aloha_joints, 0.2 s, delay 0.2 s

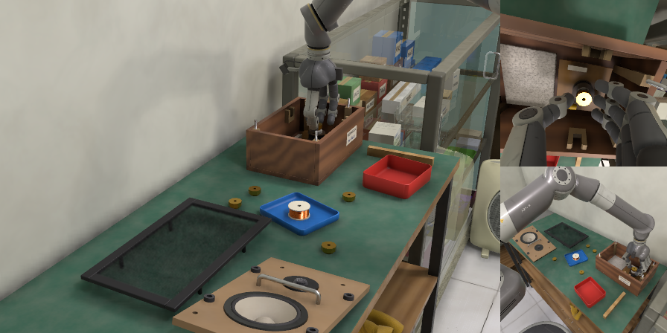R joints 14 65 -38 74 24 62 23, 601 -402 85, -1 -5 -100, -14 -99 5, 34, tips 0 -29 176, 30 28 178, 0 28 178, -30 27 178. Torso joints 843. Base. Camera 378 1218 683, 22 -88 -41, -97 -24 -1
[0.237, 1.137, -0.661, 1.292, 0.416, 1.075, 0.409, 0.22, 0.000, -0.029, 0.176, 0.030, 0.028, 0.178, 0.000, 0.028, 0.178, -0.030, 0.027, 0.178, 0.843, 0.000, 0.000, 0.000]

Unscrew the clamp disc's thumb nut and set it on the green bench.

[0.156, 1.259, -0.882, 1.220, 0.565, 1.277, 1.165, 0.22, 0.000, -0.030, 0.176, 0.030, 0.027, 0.178, 0.000, 0.028, 0.178, -0.030, 0.027, 0.178, 0.844, 0.000, 0.000, 0.000]
